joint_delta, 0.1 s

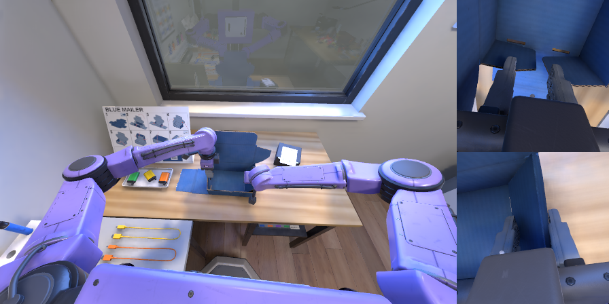R joints 90 32 63 111 -115 -72 116, 504 -70 54, 51 6 -86, 4 -100 -4, 36. L joints 75 37 93 95 -71 -103 3, 505 127 86, 1 0 -100, -100 -4 -1, 39. Torso joints 774. Base. Head 5 50. Camera 119 9 686, 65 6 -76, 9 -100 0

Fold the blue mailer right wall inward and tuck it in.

R494493487480511491494491 L494489496479506499495501 T498 B500500500 E500501
